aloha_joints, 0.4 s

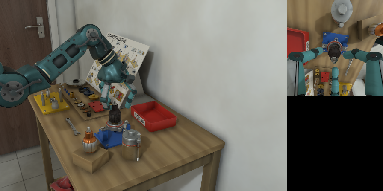R joints -8 26 94 -21 -85 -152, 565 30 125, 0 0 -100, -91 42 0, 57, tips 0 -46 151, 28 16 138, -29 17 140. Torso joints 715. Base. Camera 187 -659 494, 54 75 -39, 81 -58 2
[-0.142, 0.451, 1.635, -0.358, -1.479, -2.650, 0.39, 0.000, -0.046, 0.151, 0.028, 0.016, 0.138, -0.029, 0.017, 0.140, 0.715, 0.000, 0.000, 0.000]

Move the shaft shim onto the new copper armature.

[-0.142, 0.451, 1.635, -0.358, -1.480, -2.650, 0.21, 0.000, -0.027, 0.136, 0.018, 0.011, 0.136, -0.019, 0.011, 0.137, 0.715, 0.000, 0.000, 0.000]
